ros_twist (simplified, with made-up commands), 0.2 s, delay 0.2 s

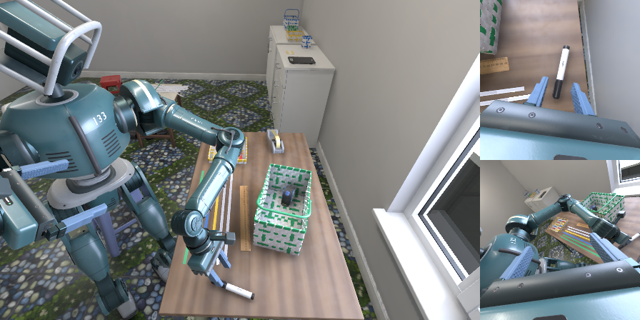R 383 -68 440, -27 89 -36, 92 13 -38, 110. L 537 131 73, 38 18 -91, 43 -90 0, 46. Camera 821 -81 770, -56 54 -63, 69 72 1

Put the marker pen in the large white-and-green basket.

right_twist: {linear: {x: 0.000, y: 0.000, z: 0.000}, angular: {x: 0.00, y: 0.00, z: 0.00}}
right_gripper: {position: 0.110}
left_twist: {linear: {x: 0.045, y: 0.021, z: -0.114}, angular: {x: 0.01, y: 0.02, z: 0.01}}
left_gripper: {position: 0.001}
